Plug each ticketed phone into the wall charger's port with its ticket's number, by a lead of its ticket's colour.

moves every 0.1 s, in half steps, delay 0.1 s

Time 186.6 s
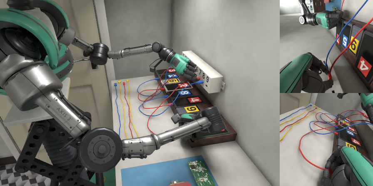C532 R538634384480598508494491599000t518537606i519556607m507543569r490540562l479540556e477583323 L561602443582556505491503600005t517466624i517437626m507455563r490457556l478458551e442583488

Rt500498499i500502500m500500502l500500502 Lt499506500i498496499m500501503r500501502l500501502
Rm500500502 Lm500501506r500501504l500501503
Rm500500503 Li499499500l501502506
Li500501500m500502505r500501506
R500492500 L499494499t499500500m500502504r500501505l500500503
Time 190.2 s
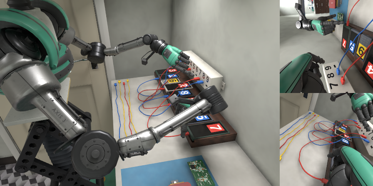C532 R535616384480598508494491599069t515488623i515601625m507544574r490540566l479539560e476580317 L551591442582556505491503600072t515512623i515394624m506456574r490459566l479461560e437583493

R484502499490514488500t500515501i500491500 L473508521490480502500t500485502i500509502
R475504501487522485500t500516501i500490500 L460512528487472502500t500485498i500511501
R470504503484526482500t500513500 L455512534485468502500t500487491i500513497
R470504503484526479500t499514500i499492499 L452514537483466501500t501488485i500512492
R470504503484526479500t499514500i499489500 L453516539485464502500t501490486i500512485
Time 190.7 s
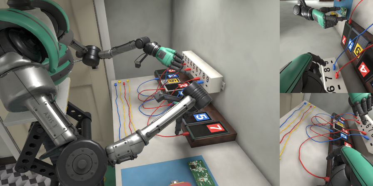C532 R531617384491600500508500600047t516505624i516590626m507544574r490540566l479539560e470580310 L544593448580559515473512596047t515494621i515408625m506456574r490459566l479461560e427588495

R470506503482526481500t500512500i500489500 L453516539483464503500t501490491i501511486
R470506503482526481500t500510500i500488500 L452518540485464505500t501487496i501510491
R469506504482526478500t500508500i500488500 L451520542485464505500t501485498i501510496
R469506504482526478500t500508500i500488500 L449520543483464506500t501490499i501509499e439532454
R470506503482528481500t501503499i501493499r500500499l500500499 L448522545485464508500i502511500
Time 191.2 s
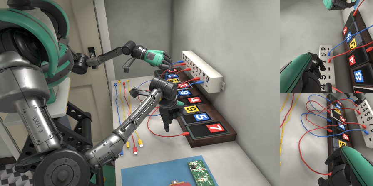C532 R523619384507598484533512593021t515523624i515573626m507544574r490540566l479539560e463579303 L531598459570564531443524579018t517475607i516427608m506456574r490459566l479461560e409597489

R470506503482528481500t500499500i500497500r500499500l500499500 L447526546486464509500i501505500
R472506504481526480500t500499500i500499500l501500500 L447528546485464511500t500498500i500505500
R472506504481526480500t501509499i501490498m500500499r500500499l500500499 L445530547485464511500t500502499i501505498m500500499r500500499l500500499
R472506504484528479500t500501500i500499500m499500500r500501500l500501500 L443532550485466513500t500503500i500502500m500500501l500501500
R472506504482528478500t500503499i500496499 L441534552485466513500t500500499i500501500m500500501
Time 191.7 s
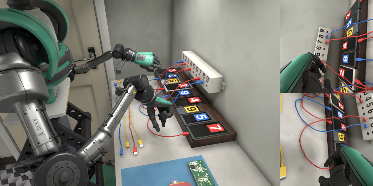C532 R516621384518592465558518579012t515527624i516564625m507544574r490540566l479539559e460584305 L516605472553574541420528552007t517469606i518438607m506456574r490459566l479461560e394603478

R472508504481526480500t499498501i499504501m500500501l500500501 L440538553485466516500t501493497i501506497m500500499r500500498l501500499
R472508504481526480500 L437542556487468518500t500499500i500499500m499500500r500500501l501500500
R473506505481526480500 L437542559487470518500t500498500i500501500m500500499r500500501
R473506505481526480500 L436544561485468519500t500502502i499496502m500500501l500500501
R473508502481526480500i500501500 L434546559484468520500e475498474
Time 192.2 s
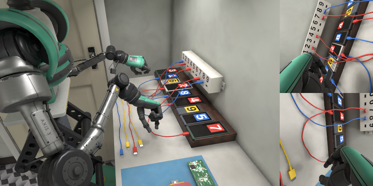C532 R509622384523581446579517559011t515528625i515564625m506544574r490541566l478539560e457592315 L498616487529586542405521523005t518468605i518440607m506456574r490460566l479461559e381603471

R473508502481528480500 L434546559485470519500t500501501
R475508504482528481500 L434546559485470519500
R475508504482526481500e472530553 L437546559487470520500
R475508504481526480500e441540558 L445540550488474516500
R473508502482526481500e423540560 L458528540492480512500
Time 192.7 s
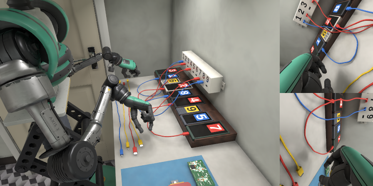C532 R502624384520566428593509535011t515528625i515565625m506544574r490541566l478539560e454599328 L480628503502594534400505493006t518468606i518438608m506456574r490459566l479461560e375602467

R476506502485522484500e433528552 L475516521496488507500
R483504501488516486500e451516539 L492504506
R493502499491508492500e473508521
R499502499
R500500500500500500500
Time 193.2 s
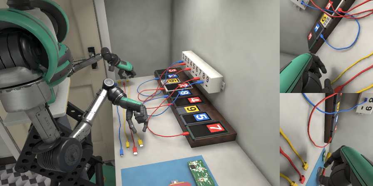C532 R496625385514555418599499517011t515528625i515565625m506544575r490541566l478539560e440605340 L474632508494595530402499483006t518468606i518438608m506456574r490459566l479461560e374602466

R500500500
R500504500 L500500500
R500522500500494500500e484500494
R499540499500488500500e466502490
R496550499500486500500e459502489
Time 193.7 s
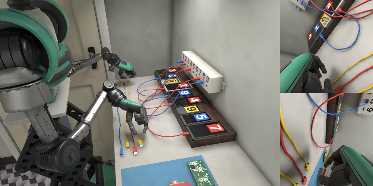C532 R497628385517555418598499520011t515528625i515565625m506544575r490541566l478539560e438606340 L474632508494595530401499483006t518468606i518438608m506456574r490459566l479461560e374602466

R496552499500488500500e460502493
R499544499
R500532500
R497518500
R493508499
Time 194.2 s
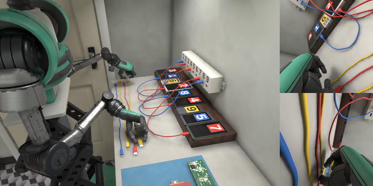C532 R496639384522554419597499526011t514528625i515565625m506544575r490541566l478539560e431606338 L474632508494595530401499483006t518468606i518438608m506456574r490459566l479461560e374602466

R493506499t501500500
hold
Rt502499500
hold
Rt502503500i501496500
R496502499t502505500i501494500
R497500497
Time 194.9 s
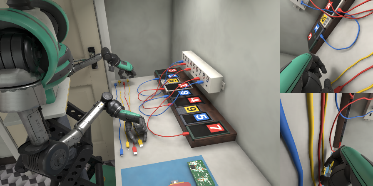C532 R496639384523554419597498526011t514529624i515567626m506544575r490541566l478539560e430606338 L474632508494595530401499483006t518468606i518438608m506456574r490459566l479461560e374602466

R499500499t501505500i501491499
Rt501504500i501492499
Rt500504500i501492499
R499502499t501505499i501492498
Rt502514495i503483494m500500497r500500497l501500498
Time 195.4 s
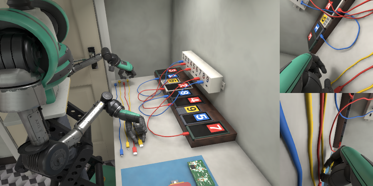C532 R495639385522554419597499526004t514534625i515562626m506544574r490541566l478539560e430606338 L474632508494595530401499483006t518468606i518438608m506456574r490459566l479461560e374602466

Rt503523490i505475489
Rt503524489i505474488m500500497r500500497l501500497
Rt503525489i505473488m500500497r500500497l501500497
Rt503524490m500500497r500500497
Rm500500497r500500497l500500498
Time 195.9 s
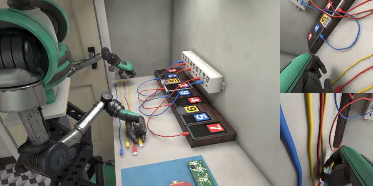C532 R496639384522554419597499526001t515536624i516560626m507544570r490541562l479539556e430606338 L474632508494595530401499483006t518468606i518438608m506456574r490459566l479461560e374602466

R499502499m500500497r500500497l500500498
R500498489e484500494
R503492476500500500500m500500497r500501497l500501498e473498488
R506494464e478496477
R508496459t502518494i502480492m500500497l500501498
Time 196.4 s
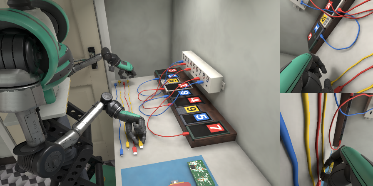C532 R496638381522554419597499526002t515536624i517560626m507544566r490541558l479540553e427606337 L474633508494595530401499483006t518468606i518438608m506456574r490459566l479461560e374602466

R508498459t502511497i501487496m500500497r499501498
R507498463m500501498l500501499
R505500477r499501499
Rr500501499
hold
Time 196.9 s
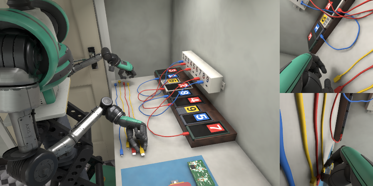C532 R497638373522554419597499526003t515534624i515560626m507545563r490542556l478541551e425604329 L474632508494595530401499483006t518468606i518438608m506456574r490459566l479461560e374602466

hold
hold
L501506499490500499500
L501516496481500496500
L504524493474502495500
L502530491470502494500
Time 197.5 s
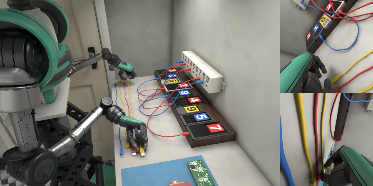C532 R498638373522554419597499526003t515534624i515560626m507545563r490543556l478541551e426604329 L474635507495598522401499483006t518468606i518438608m506456574r490459566l479461560e374602466

L504530493470502494500
L503530494474502495500
L501526496
L497522497496500499500
L494518497
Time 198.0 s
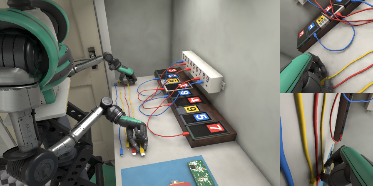C532 R498638373522554419597499526003t515534624i515560626m507545563r490543556l478541551e426604329 L475642505499600502401499485006t518468606i518438608m506456574r490459566l479461560e375602468

L493516499
hold
L497512500499500501500
Lt501505504
Lt501505505
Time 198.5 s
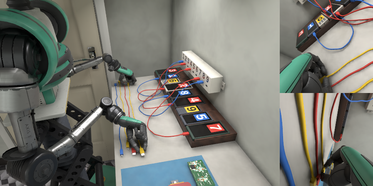C532 R497638373522554419597498526003t515534624i515560626m507545563r490543556l478541551e426604329 L474643504499600501401499485003t517465603i518438608m506456574r490459566l479461560e374601467

Lt500502505i500502500
L497508500t500499504i500505500
L497506500
Lt501499503i501505500
Li501505500
Lt500500502i500505500
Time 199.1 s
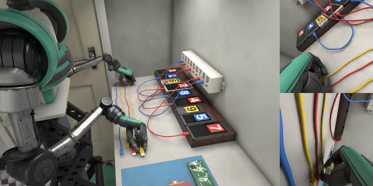C532 R497638373523554419597498526003t515534624i515560626m507545563r490543556l478541551e426604329 L474643504499600501401499485000t517463604i518443608m506457574r490459566l479461560e374601467

L500508500t500500503i500499500
Lt500500503
Lt500500503
Lt500500503
Lt500499503
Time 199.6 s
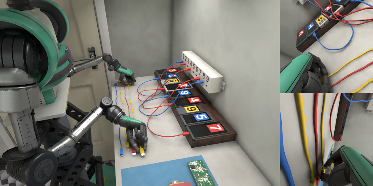C532 R497638373522554419597498526003t515534624i515560626m507545563r490543556l478541551e426604329 L474643504499600501401499485000t517459604i519443608m506456574r490459566l479461560e374601467

hold
Lt500500503
Lt501500500i501505497m500500499r500500499l500500499
Lt502496498i502510495m500500497r500500497l500500497
L500506500t502495497i502511494m500500498r500500498l501500498
L500496497t501499500i500506497
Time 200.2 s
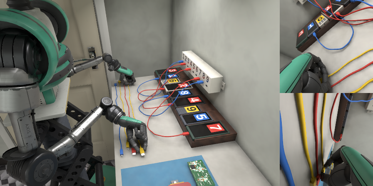C532 R497638373522554419597499526003t515534624i515560626m507545563r490543556l478541551e426604329 L474643504499600501401499485000t518456603i520445607m506456573r490459565l479461559e374601467

L500488494t500507503i498498500m500500501r500500501l500500501
L500488497t500512504i497492501m500500502r500500502l500500502
Lt499511502i498492501
Lt500506501
L500502500
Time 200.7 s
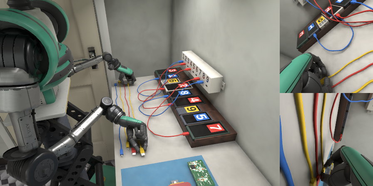C532 R498638373522554419597499526003t515534624i515560626m507545563r490543556l478541551e426604329 L474642504499600501401499485003t518466607i519440607m506456574r490460566l479461559e374601468

Rt500513496r500501500 L500510500
L500516500
L500516500
L500510500
hold
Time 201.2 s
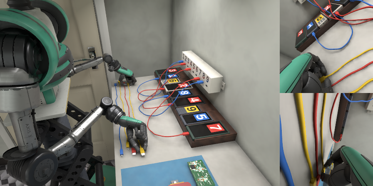C532 R498638373522554419597499526003t514534624i515560626m507545563r490543556l478541551e426604329 L474644504499600501401499485006t518468607i518438608m506456574r490460566l479461560e374601467

L499504499
Lt499501500
hold
Lt499497500i500503501
L500504500t500495500i500504500
Rt502513496 L499504501i500504500
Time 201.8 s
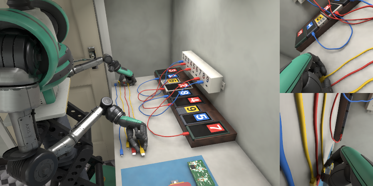C532 R497638373522554419597499526003t514534624i515560626m507545563r490543556l478541551e426604329 L474644504499600501401499485004t517467606i518439608m506456574r490460566l479461560e374601467

Li501505500
L499504501
Li500504501
Lt500498500i500504500
Li500504500
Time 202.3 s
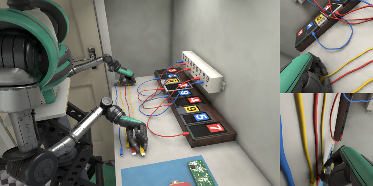C532 R497638373522554419597499526003t514534624i515560626m507545563r490543556l478541551e426604329 L474644504499600501401499485000t517463606i519445608m506456574r490460566l479461560e374601467

Lt500501500i500501500
Lt501496497i501505497m500500499r500500499l500500499
Lt501496498i501504498m500500497r500500497l500500498
hold
Lt500496498i500504498m500500497r500500497l500499498
